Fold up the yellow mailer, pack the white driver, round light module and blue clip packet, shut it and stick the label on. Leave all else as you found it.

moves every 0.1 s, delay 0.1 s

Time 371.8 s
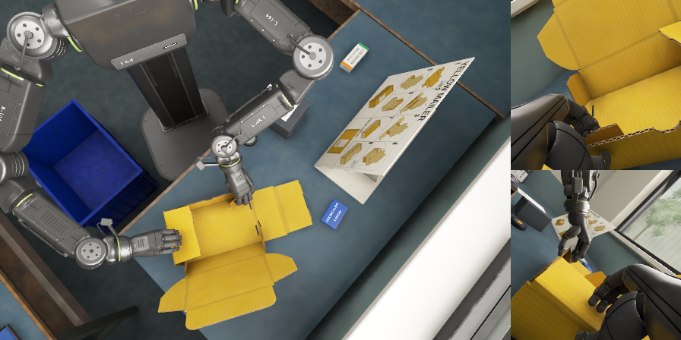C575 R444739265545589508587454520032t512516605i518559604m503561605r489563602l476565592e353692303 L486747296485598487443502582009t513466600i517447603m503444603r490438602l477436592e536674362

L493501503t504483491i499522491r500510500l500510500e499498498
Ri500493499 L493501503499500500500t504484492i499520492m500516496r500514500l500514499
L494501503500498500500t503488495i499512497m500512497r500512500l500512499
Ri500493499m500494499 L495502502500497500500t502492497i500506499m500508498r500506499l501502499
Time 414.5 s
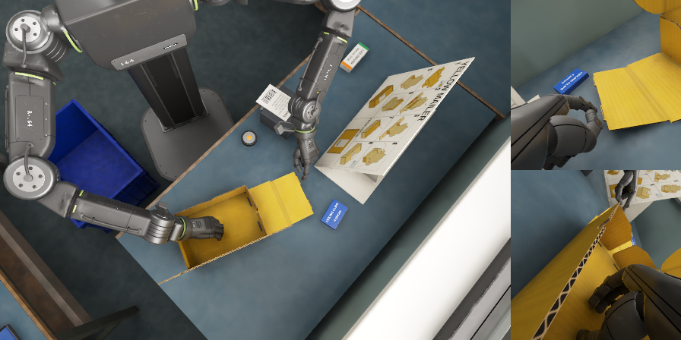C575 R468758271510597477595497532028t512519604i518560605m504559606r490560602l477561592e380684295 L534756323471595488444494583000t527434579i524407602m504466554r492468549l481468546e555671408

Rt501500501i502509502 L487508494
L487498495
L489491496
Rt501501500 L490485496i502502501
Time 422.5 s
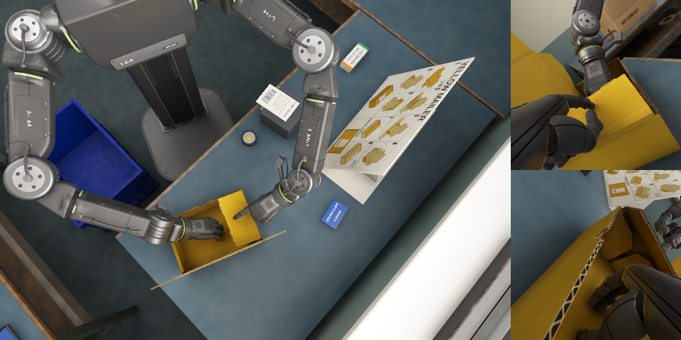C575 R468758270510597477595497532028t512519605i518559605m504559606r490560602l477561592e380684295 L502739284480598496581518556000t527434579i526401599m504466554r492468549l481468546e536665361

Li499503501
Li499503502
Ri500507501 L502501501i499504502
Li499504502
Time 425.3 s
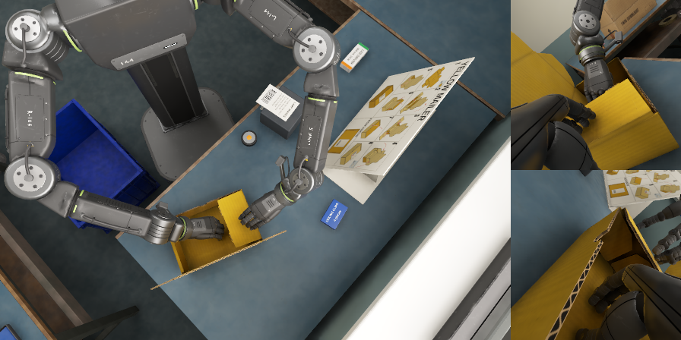C575 R469758271511597477595497532029t513519605i518562606m504559606r490560602l477561592e380684295 L503739284480598496580519556081t513509604i518411604m503409604r490414603l477416588e536665361

hold
Ri501501500 Lm500499500l500498499
Ri501500500 L499500499499501500500t500498501i500502501m500507502r500502500l500501501
L493503496495504499500t500495501i500505501m500513502r500505500l500503502
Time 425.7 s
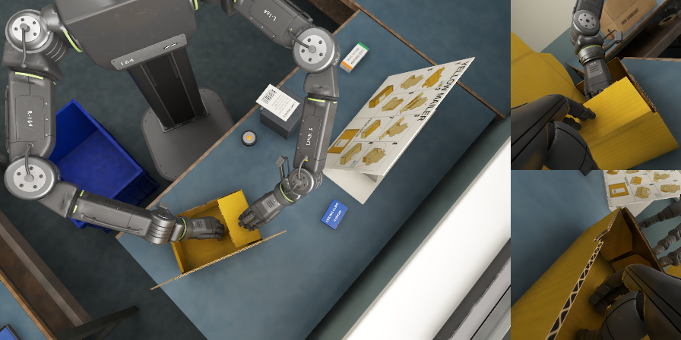C575 R469758271511597477595497532029t513519605i518562606m504559606r490560602l477561592e380684295 L503739284480598496580519556081t513511603i518411604m503401603r490410602l476412586e536665361

L486508492489508498500m500513502r500505500l500503502
Ri500499500 L480512489485511497500t500495501i500506500r500505500l500503502
Rt499498500 L478513488483511496500t500496501i500505500m500507501r500505500l500504502
Ri500498500 L482512490486508496500i500505500m500506500r500505500
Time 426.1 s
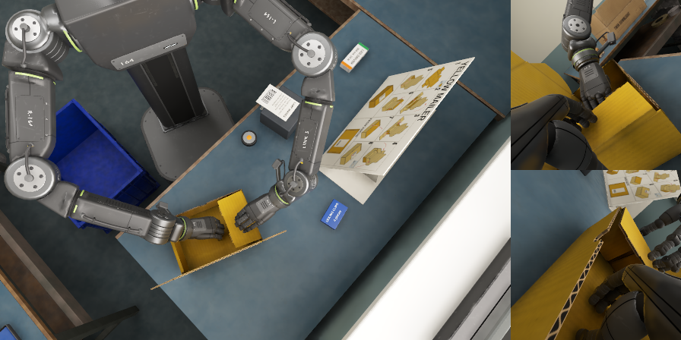C575 R469758271510597477595497532029t513519604i518562605m504559606r490560602l477561592e380684295 L499741281481597486585524546077t513506604i517418605m503414605r490416602l476416588e536668360

L488511495489505496500i500506500r500505500l500503502
L493511499492502497500t500499500i500506500m500505500r500505500l500502501
Ri501497501 L496511500494501497500t500498499i500506500m500505500r500505500l500503501
Rt500503500i500497500m500499499 L498514501495499495500i500501500m500505500r500505500l500505502
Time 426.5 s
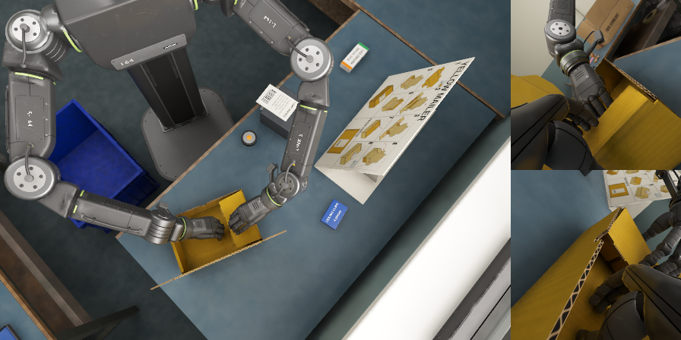C575 R469758271511597477595497532030t513518604i517561605m504559606r490560602l477561592e380684295 L495745279484595474589526538068t513503605i517425605m503421605r490422602l477420590e535672360

Rt500509499i500495499m500498499 L499516502495499493500t500497499m500505500r500505500l500504501
Rt501514497i500493498m500497499 L500517502497498490500t500495500m500505500r500505500l500506501
Rt501510498i500494499 L500516502499497488500t500494500m500505500r500505500l500507501
Rt501503499m499500500 L500513501501497487500t499493500m500505500r500505500l500506500
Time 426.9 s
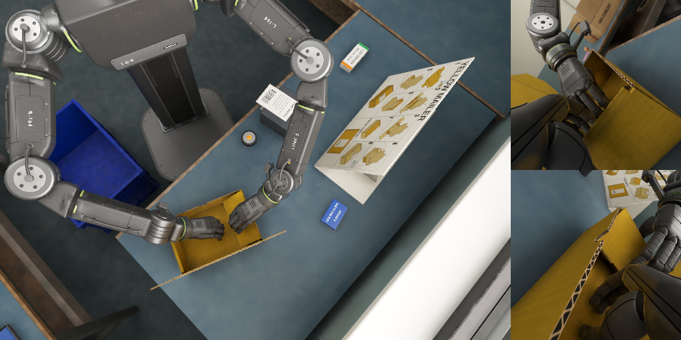C575 R469758271511597477595496532019t513527603i517561605m504557605r490560602l477561592e380684295 L495750280492595470590520538061t513499604i517424605m503427605r490428602l477426591e535674361

Rt499490502i501499501m499503501 L500511501501497487500t500494500m500499500r500505500l500506500
L500508501502497488500t500494500r500505500l500505500
L502507501502497490500t500494500r500505500l500505500
Ri501498500 L503503501501498493500t500492500i500506500m500503500r500501500l500498500
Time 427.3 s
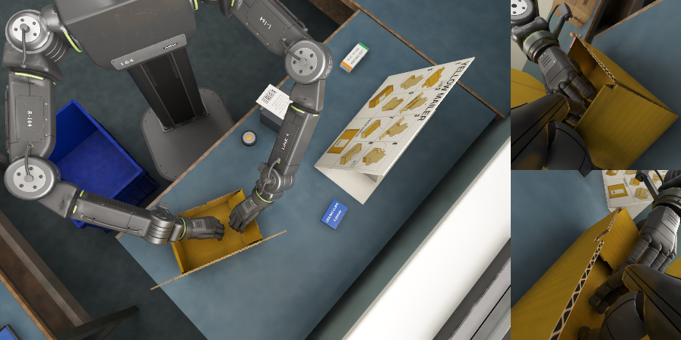C575 R469758271512597478595496532027t512521604i517561606m503559605r490560602l477561592e380684295 L496754280506595471591507542053t513492604i517425605m503427605r490433602l476434592e532669357

L503501502500499496500
Ri501497500 L503499502499499498500t500494500i500506500m500505500r500501500l500498500
L503499502t500495500i500506500m500505500l500502500
Rt501500500 L504499502t500496499m500505500r500501500l500503500
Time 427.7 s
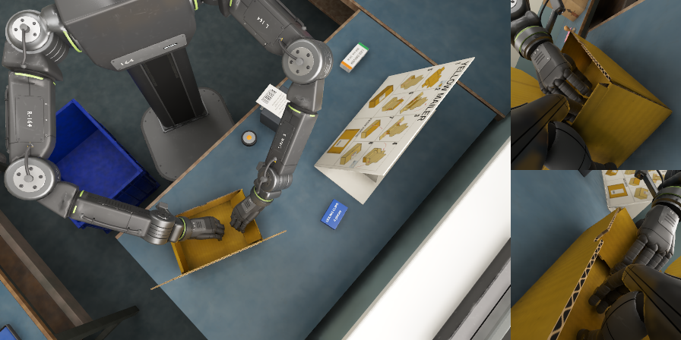C575 R469758271511597478595496532029t512519604i518561606m503560605r490560602l477561592e380684295 L497754280511595471590502543042t513484604i517429605m503430605r490434602l476432592e531666356

Ri501496500 L504499502t500496499i500506500m500505500r500501500l500504500
L504499502t500496500i500506500m500505500r500501500
L503498502t500497500l501503500
Ri501495499 Li500506500m500505499r500501500
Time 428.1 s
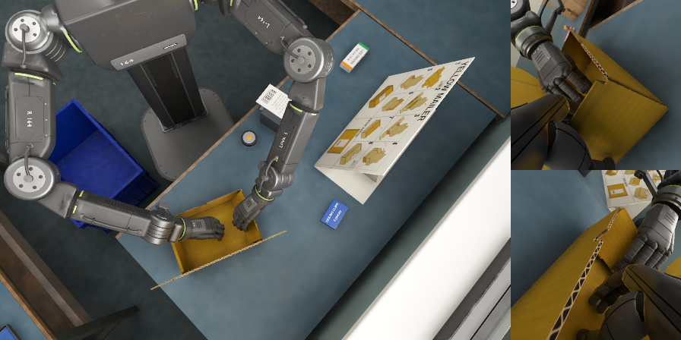C575 R469758271512597478595496532029t512519604i518561606m503560605r490560602l477561592e380684295 L498754281512595471590502543034t513479604i517432605m503433606r490435602l476436592e532665357

L502499501t500498500l500502500
Lr500501500
R500500501500500500500i500494499 L500500501l500501500
Lr500501500
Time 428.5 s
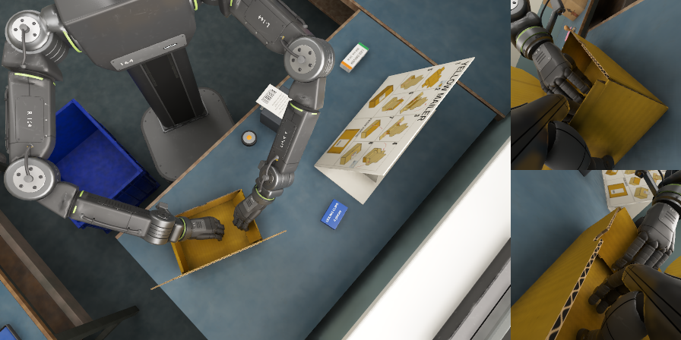C575 R469758271511597477595496532029t513519604i518561605m503560605r490560602l477561592e380684295 L498754281512595471590502543031t513477604i517433606m503434605r490436602l477439592e532665357

Rt501499501i500494499
Ri500501500 L500499501t500496499i500506499m500505500r500501500l500502500
Ri500503501 Lt500494498i500506499r500501500l500503500
R499500501i500504501 L500499500t501492498i500507499m500505499r500502500
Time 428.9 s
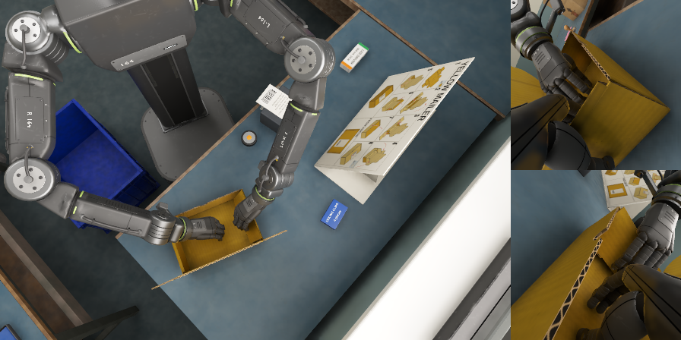C575 R469758271511597478595496532026t513520605i518556605m503560605r490560602l477561592e380684295 L498754281512595471590502543029t513478604i517435605m503436605r490437602l477440592e532665357

L498496497498499499500t501491498i500507499m501505499
L497493494497499499500t501490498i500507499m501506499r500502500
L497492495497499499500t501488497i500508499r500502500
Rt501498500 L499494499t501486496l500501500
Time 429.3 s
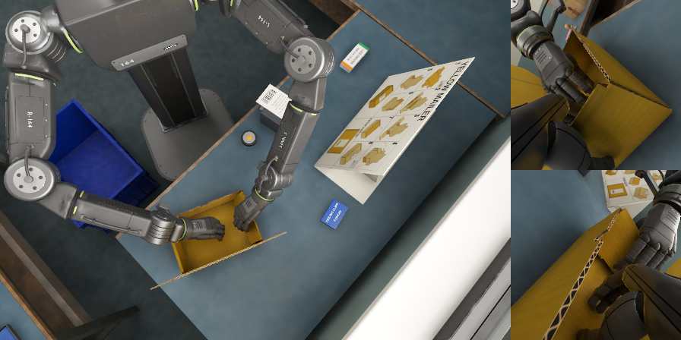C575 R469757270511597477595496532028t512519605i518559605m503560605r490560602l477561592e380684295 L498753280513594469590502544027t513478604i518438605m504438605r490439602l477442592e532664356

Ri500501500 L501495501t501483495i500507499m500506499r500502499l500502500
L503496502499500499500t501482495i500508499r500502499
Rt501500500 L503497502t501482494i499509498m500507498
Ri500502501 L503497503t501482494i499510498m500508498l500501500
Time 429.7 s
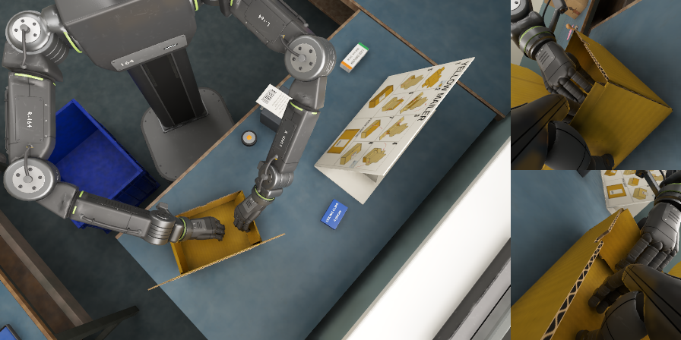C575 R469757271512597478595496532029t512518605i517558605m503560605r490560602l477561592e380684295 L498752280513594468590502544024t514475604i518439605m504439606r490440602l477443592e532663357

L503497503t501482493i499512497m500509497r500502500l500501500
L504497503t501481493m500510497
Rt500501500 Lt501480493i500513497r500503500l500501500
Ri501501500
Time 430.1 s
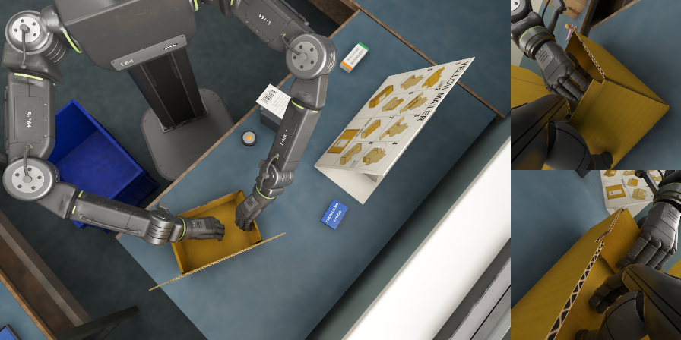C575 R469757271512597478595495532030t513518605i517561606m503560605r490560602l477561592e379684295 L499751280514594467590502544021t514473603i518440605m504440606r490440602l477444592e533663357

L501498501t502479492i500514497m500511497r500504499l500502500
Ri501500500 Lt502478490i499515496m500511496
Ri501499500 Lt502477490i499515496m500512496r500504499l501502500
L500499501t502475489i499515496l501503500
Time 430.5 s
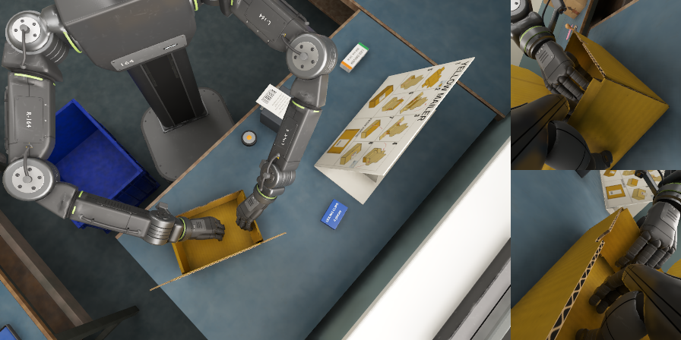C575 R469757271512597478595495531029t513519605i517561605m503560605r490560602l477561592e379684295 L500751280514594468590502544019t514472603i518441605m504441606r490442602l477445592e533663358

Ri501498500
Rt499500499 Lt502474488i499516496m500512496r500504499l500503499
Lt502473487i499516495m500512496l500503499
Ri501498500 Lt503472486i499517495m500512496
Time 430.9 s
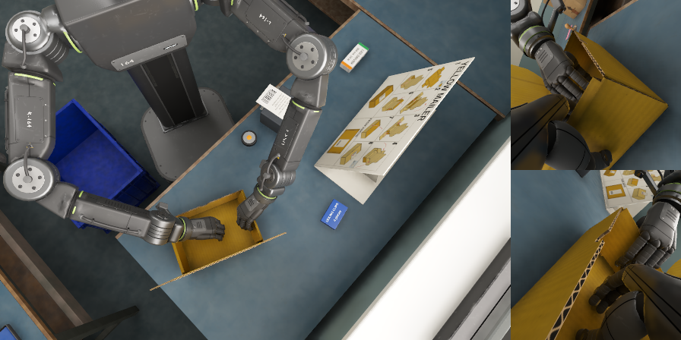C575 R469757271512597478595495531029t513519604i517561605m503560605r490560602l477561592e379684295 L500752280514594468590502544016t514471603i518443605m504443606r490443602l477446592e533663358

Ri501498500 Lt503471485i499517494m500512495r501504499
Lt503470484m500512495
Ri501497501
Rt500500501 Lt504469483i499518494m500513495
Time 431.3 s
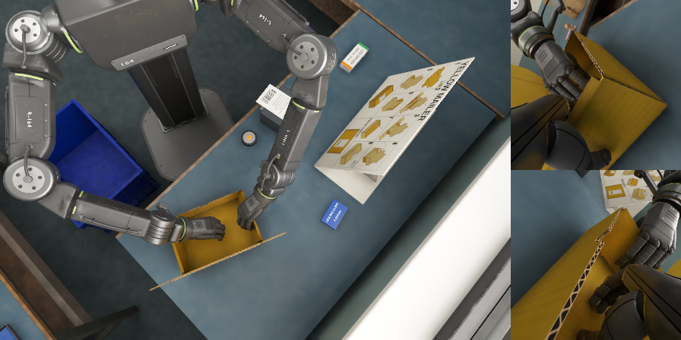C575 R469757271512597478595495531029t512519604i517560605m503560605r490560602l477561592e379684295 L500752280514594468590502544014t513470603i518444605m503444606r490444601l477446592e533663358

L499497501499499501500
L499499501r500504499
Ri502499500 L499502501t503475488i500514495m501511496r500503500
Ri502499499 L499505500t502479491i500511496m501509496
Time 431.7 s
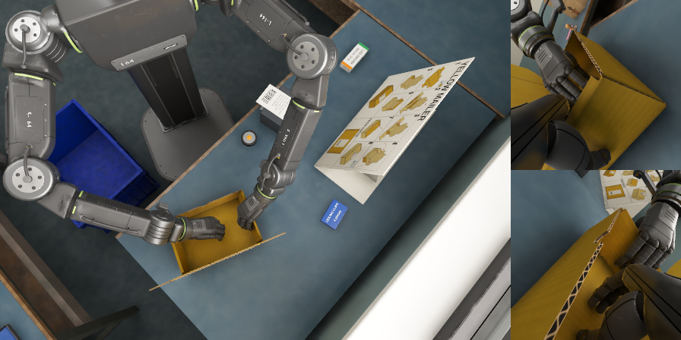C575 R469757271512597478595495531028t512519605i518559606m503560605r490560602l477561592e379684295 L500752281513594468590502544013t513470603i517445605m503444606r490444601l477446592e533664358

Ri501499499 L499507500t502483493i500509497m500508497
L499508501t501485494i499508497
L499509502t501486495i499507498m500507497
Rt501500500i499501500 L500509502t501487495i500506498
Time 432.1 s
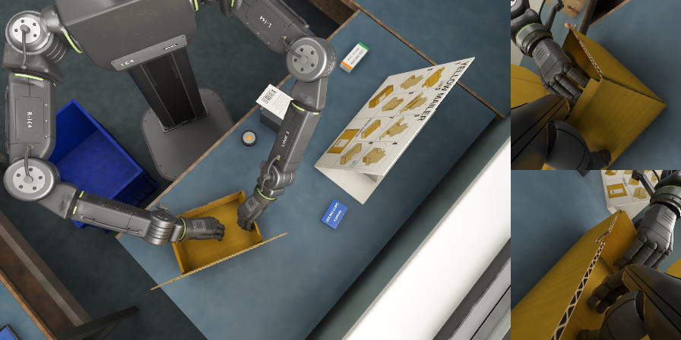C575 R469758271512597478595496531027t511519605i519558605m503560605r490560602l477561592e380684295 L500754280513593467590503544014t513471603i518445605m503444606r490444602l477446592e533666358

Rt502500499 L500511501t502488496i500505499m501506498
L500512501
Ri500501500 L499512501501500500500t503490497i500503499m500504498
Ri500501500 L499511502t503489497l501501500
